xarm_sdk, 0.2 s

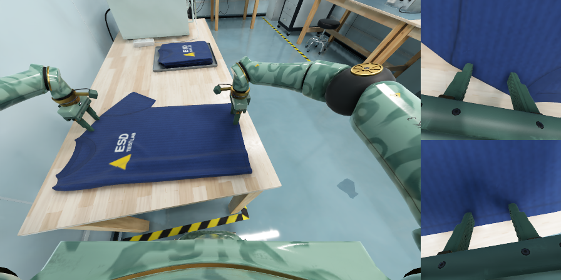R 617 -109 19, 0 1 -100, 100 8 0, 55. L 578 513 18, 0 0 -100, -100 -9 0, 55. Base. Head 0 56. Camera 171 0 483, 57 0 -82, 0 -100 0
right.set_servo_cartesian([616.8, -108.6, 19.5, -179.8, -0.5, 94.8])
right.set_gripper_position(426)
left.set_servo_cartesian([577.9, 513.3, 18.5, 179.8, -0.1, -85.1])
left.set_gripper_position(428)
base.move(0.0, 0.0, 0.0)
head.move(0.1, 55.5)

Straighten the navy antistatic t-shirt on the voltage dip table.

right.set_servo_cartesian([616.9, -108.4, 16.2, -179.8, -0.5, 94.8])
left.set_servo_cartesian([578.4, 513.4, 15.6, 179.8, -0.1, -85.1])
base.move(0.0, 0.1, 0.0)
